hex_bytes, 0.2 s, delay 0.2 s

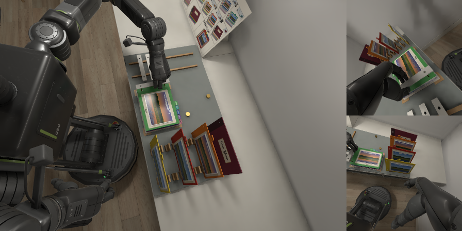R -177 488 -19, -41 88 25, 89 44 -9, 96, tips 15 -12 123, 23 106 124, 6 106 125, -10 40 66, -22 39 60. L -10 703 392, 0 100 -1, -26 1 97, 16, tips 15 -32 124, 23 -63 125, 7 -63 125, -10 -43 56, -22 -42 51. Base. Camera 1592, 9 94 32, 100 -9 0

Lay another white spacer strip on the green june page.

8008008008008008000008008008008008008008008008008008008008008008007FE80180B80E80481BFBD800800800800800800800800800800800800800800800800800800
